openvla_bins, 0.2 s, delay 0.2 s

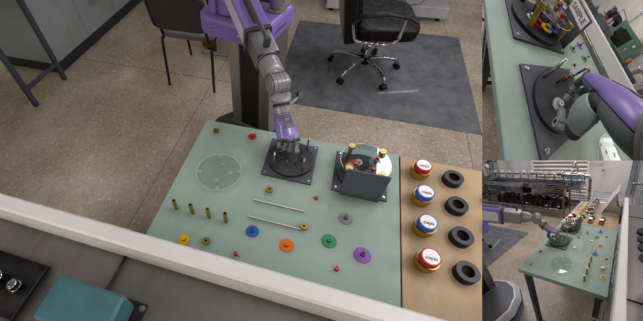R 159 -39 1096, -9 67 73, 39 70 -60, 0, tips 18 34 104, 19 61 104, 6 34 78, -8 30 70, -18 31 62. Base. Camera 852, -4 -63 -77

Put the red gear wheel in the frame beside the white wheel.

127 112 108 128 128 128 0 127 128 128 127 129 129 128 128 129 128 128 130 128 129 131 128 128 128
